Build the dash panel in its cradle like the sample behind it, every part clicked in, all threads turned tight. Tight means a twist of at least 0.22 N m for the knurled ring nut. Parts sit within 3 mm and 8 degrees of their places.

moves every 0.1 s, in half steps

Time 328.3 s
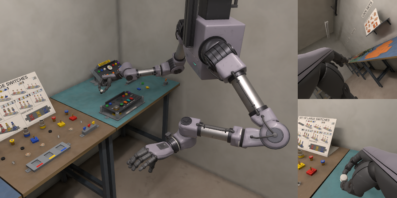C530 R430711648461582459417487554005t514532624i522560625m505544563r488543556l472541551e552668651 L498689445444577469567564537096t515512623i526395624m505394625r484394622l460398603e615644436

R512514483487532490500
R517514488489534491500
R519516491490536493500t504512496
R522518495490536493500
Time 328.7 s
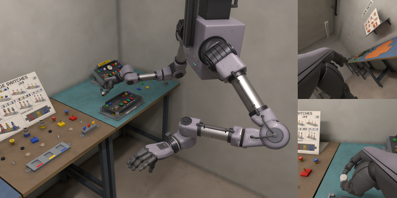C530 R433713645457582461430497571005t514532624i522560625m505544563r488543556l472541551e554672644 L498689445444577469567564537096t515512623i526395624m505394625r484394622l460398603e614644436

R524520496492536494500
R527518499493536497500
R528520502493536497500
R521514503496524498500
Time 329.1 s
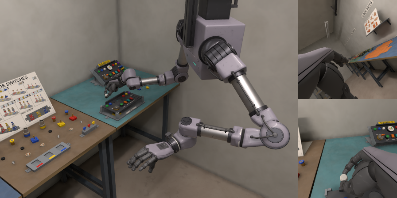C530 R439718645450581470455505589005t515532624i522560625m505544563r488543556l472541551e557675636 L498689445444577469567564537096t515512623i526395624m505394625r484394622l460398603e614644436

hold
R500500500500502500500
hold
R501502498
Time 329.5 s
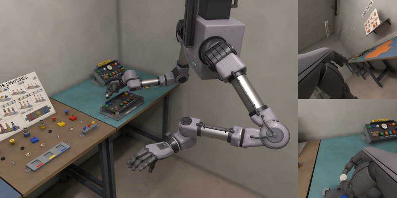C530 R440719646448581472459505591005t515532624i522560625m505544563r488543556l472541551e557676635 L498689445444577469567564537096t515512623i526395624m505394625r484394622l460398603e614644436

R515510500499512497500
R532522502497528497500
R542534499498528495500
R541538501499520493500
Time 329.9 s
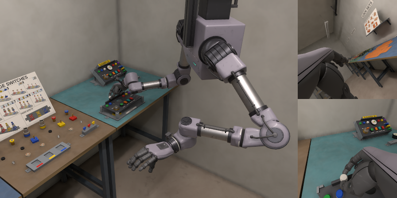C530 R446723646447582479473507596005t515532624i522560625m505544563r488543556l472541551e560677631 L498689445444577469567564537096t515512623i526395624m505394625r484394622l460398603e614644436

R525526503500512496500
R511510501
hold
hold
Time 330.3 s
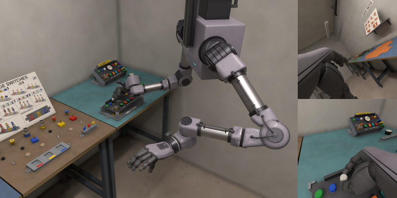C530 R449726646447583481478508597005t515532624i522560625m505544563r488543556l472541551e562678629 L498689445444577469567564537096t515512623i526395624m505394625r484394622l460398603e614644436

R500500500498500495500
R501502498497500492500
R501502498
R503506499
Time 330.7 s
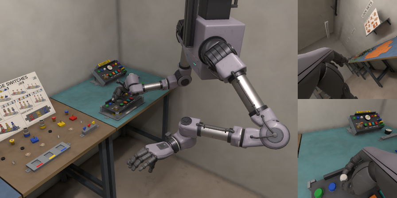C530 R449727646450584480479510597005t515532624i522560625m505544563r488543556l472541551e561678629 L498689445444577469567564537096t515512623i526395624m505394625r484394622l460398603e614644436

R502508501
R500506500
R498506499
R500508500
